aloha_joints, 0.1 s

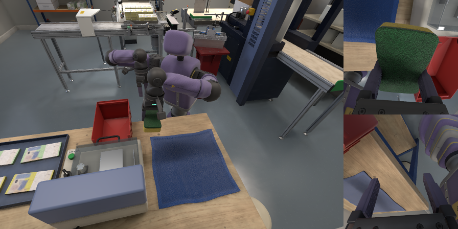R joints 109 49 -65 137 -68 98 -18, 258 -92 135, 16 15 -97, -92 -33 -20, 68. L joints 123 27 -88 75 106 -101 94, 428 92 190, 14 -7 -99, 68 -71 15, 50. Torso joints 304. Camera 779 387 661, -62 -36 -70, -54 84 5
[2.152, 0.479, -1.542, 1.304, 1.850, -1.757, 1.641, 0.74, 1.910, 0.859, -1.133, 2.384, -1.188, 1.712, -0.316, 1.00, 0.304]

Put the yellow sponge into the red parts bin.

[2.124, 0.328, -1.522, 1.216, 1.828, -1.700, 1.696, 0.72, 1.910, 0.861, -1.133, 2.385, -1.187, 1.711, -0.317, 1.00, 0.304]
